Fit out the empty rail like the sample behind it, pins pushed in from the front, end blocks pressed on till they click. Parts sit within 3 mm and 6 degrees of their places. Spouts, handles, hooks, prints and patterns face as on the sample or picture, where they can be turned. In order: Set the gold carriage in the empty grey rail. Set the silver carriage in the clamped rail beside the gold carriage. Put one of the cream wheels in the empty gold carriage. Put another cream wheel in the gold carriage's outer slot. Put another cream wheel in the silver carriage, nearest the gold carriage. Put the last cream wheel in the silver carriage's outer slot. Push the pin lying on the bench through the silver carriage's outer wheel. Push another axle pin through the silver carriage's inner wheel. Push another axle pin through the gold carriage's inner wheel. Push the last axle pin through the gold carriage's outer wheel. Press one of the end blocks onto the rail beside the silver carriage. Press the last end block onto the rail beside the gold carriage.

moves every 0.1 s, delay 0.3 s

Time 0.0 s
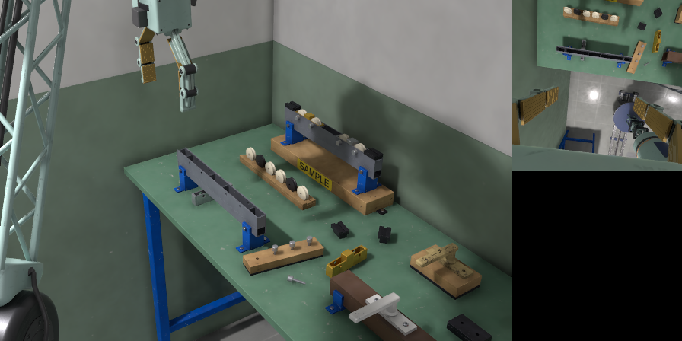C531 R453653592500600500555500416176e435515489

hold
B505500505
B517500518
B532500535
B544499548
B549497554
B547495552
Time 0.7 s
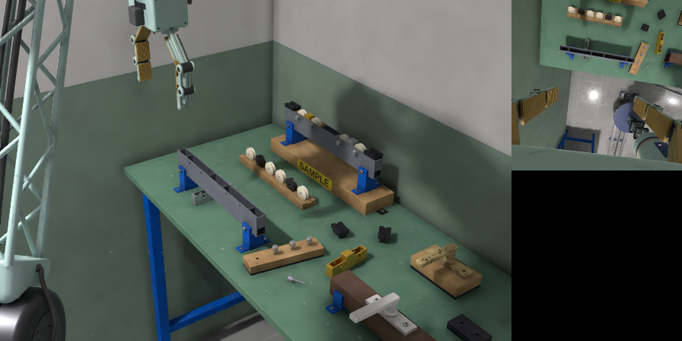C531 R450653596500600501557500418176e435515491

B538495544
B525496529
B509498512
hold
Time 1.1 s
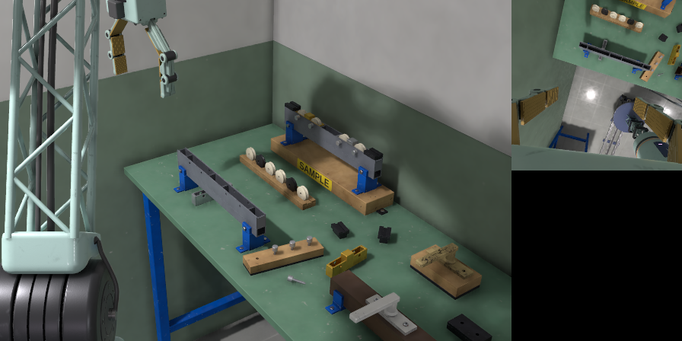C531 R436653610501600500569499428176e437515503

hold
hold
hold
hold
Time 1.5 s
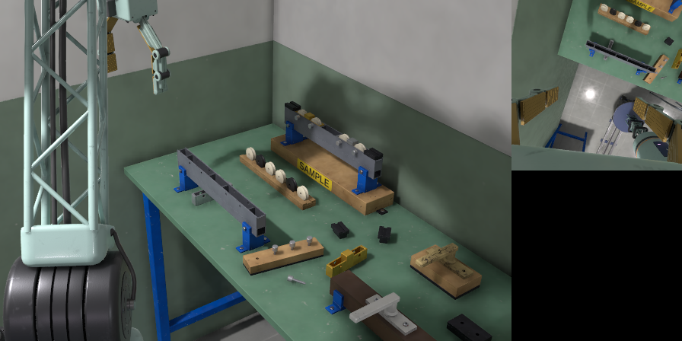C531 R432653612500600500572500430176e437515507

R507504497500500500460
R515509494500500500460
R527515489500501500460
R537520485500501500460
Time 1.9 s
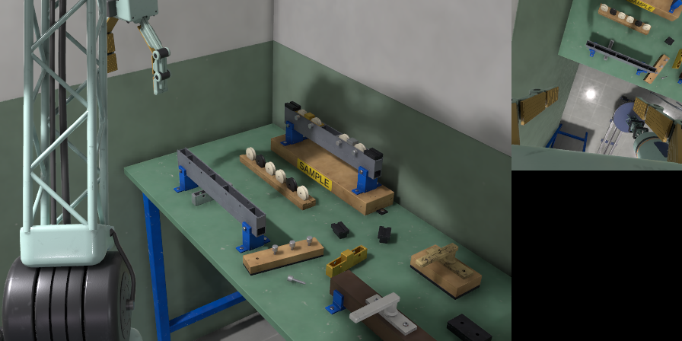C531 R432653612500600500572500430176e437515507

R544524481500501500460
R545525481500501500460
R544525481500501499460
R545524482500501499460
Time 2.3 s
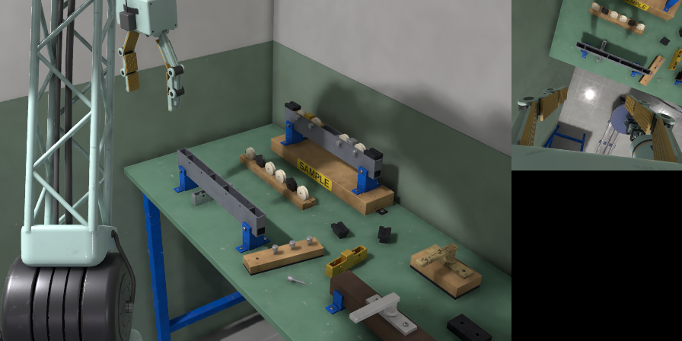C531 R445661607500600500571500430136e442515506

R544524482500502499460
R545525481500502499460
R545525481499501498463
R545524481499501498500
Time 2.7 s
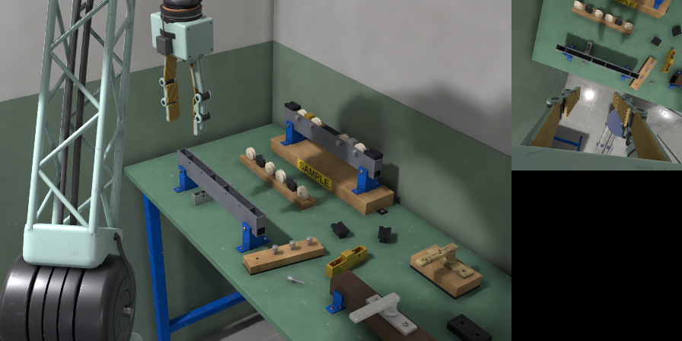C531 R465671599499600500570501429078e452515506

R544525481
R545525481500501499500
R545525481500502499500
R544525482
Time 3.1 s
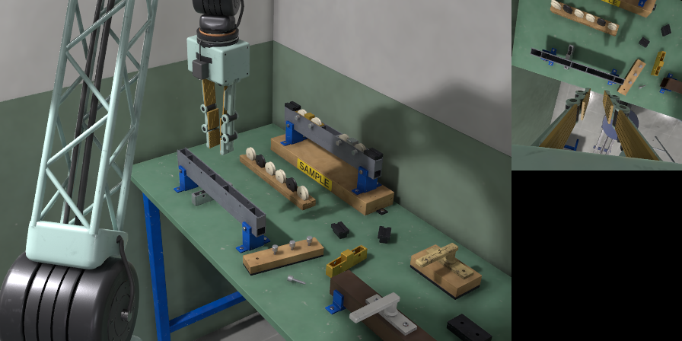C531 R486684590499600500569501427034e466517507

R544525481500501498500
R544525481500501498500
R545525481500502498500
R544526482
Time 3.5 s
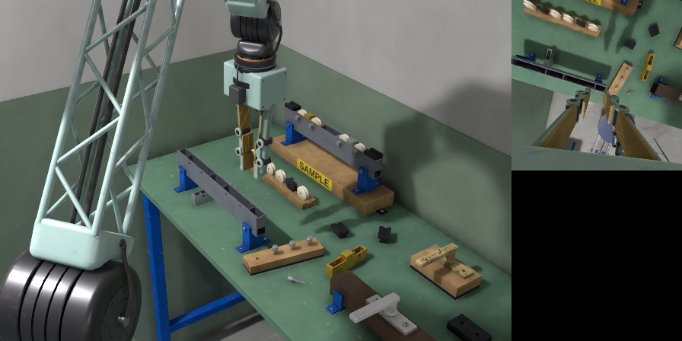C531 R503693583498600500567501426034e475520508

R544525482499501498500
R545524481499501498500
R545525481
R544526481500502498500
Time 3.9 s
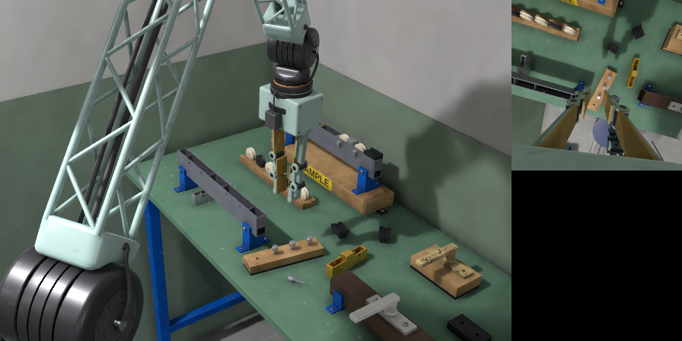C531 R522704575499600500566501425034e489526510

R544527482
R541527483
R534525487500501498500
R524522491
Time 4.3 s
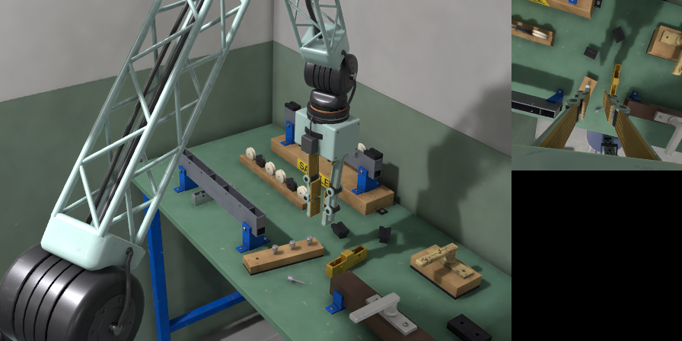C531 R541715567499600500564501423034e503533510

R513515495
R504510498
R500506500
R499504500
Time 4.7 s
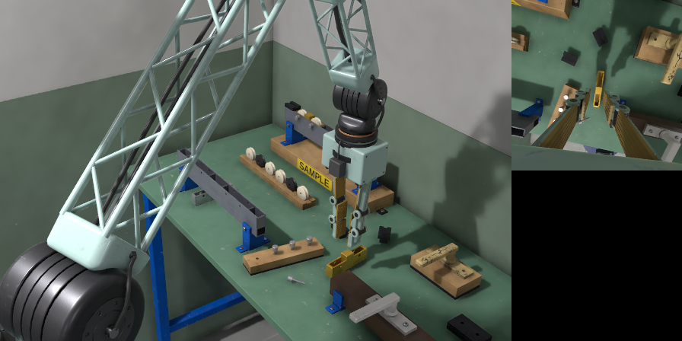C531 R555726561499600500563501423034e517542511

hold
R500500501
hold
hold
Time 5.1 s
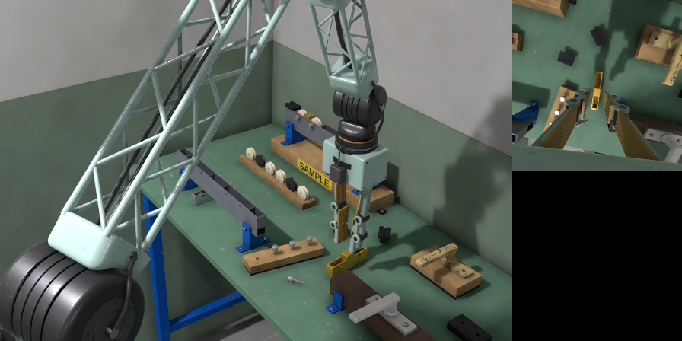C531 R555728561500600500563500423034e517543512

R500509500
R501517500
R502519500
R501513500
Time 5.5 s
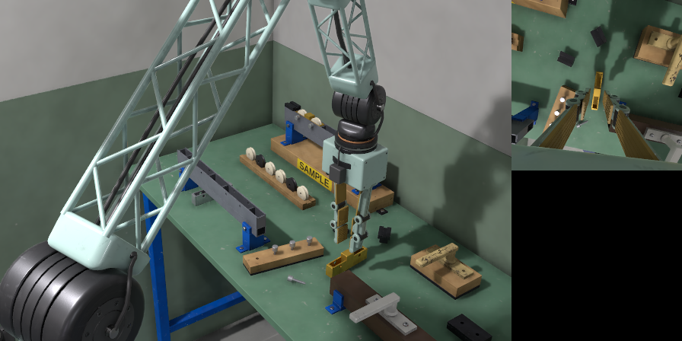C531 R555728561501600500563500423034e517543512

R500507500500499500500
hold
R500500500500500500500
hold
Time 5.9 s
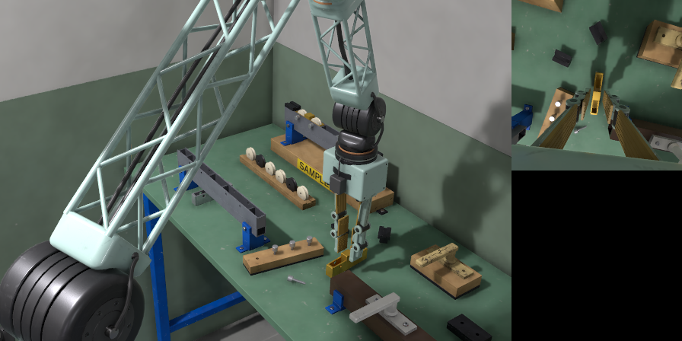C531 R555735561500600500564500423034e519547515

R500500500500500500479
hold
hold
hold
hold
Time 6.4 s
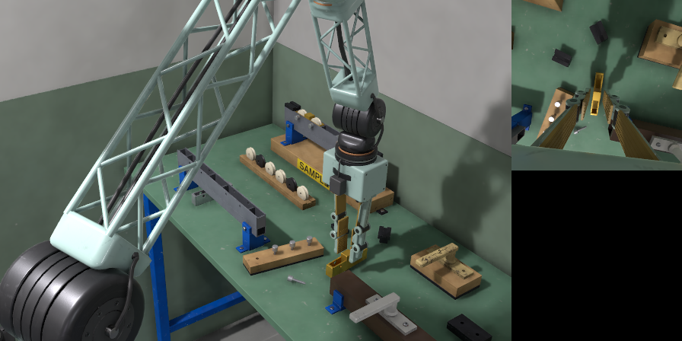C531 R555735561500600500564500423034e520548516

hold
hold
R500500500500500500493
R500499500500500500504
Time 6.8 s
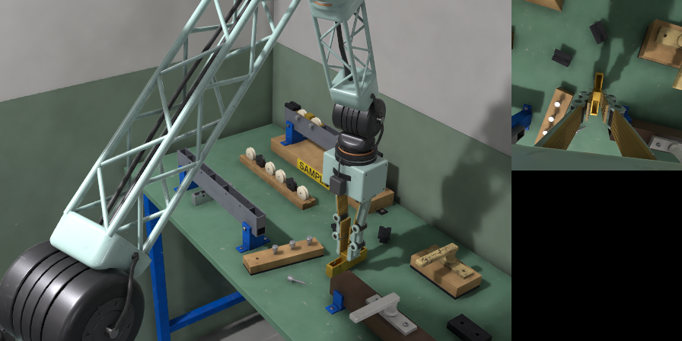C531 R555735561500600500564500423019e520548516

R500491500
R498481501500498500500
R492467506500493500500
R485458513500487500500
R475459522499484501500
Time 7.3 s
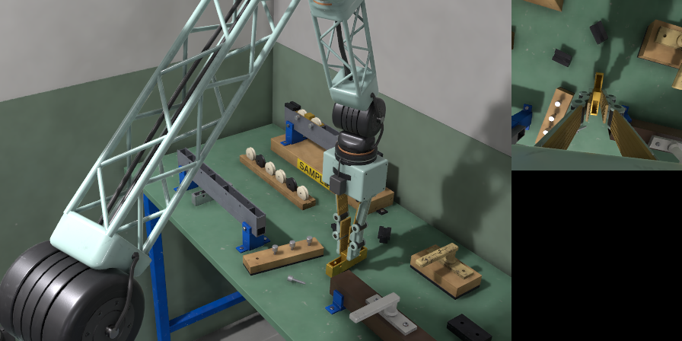C531 R555733562500600500564500423019e518545514

R467468529499482501500
R461479534499481501500
R458486536500481501500
R457490537501481501500
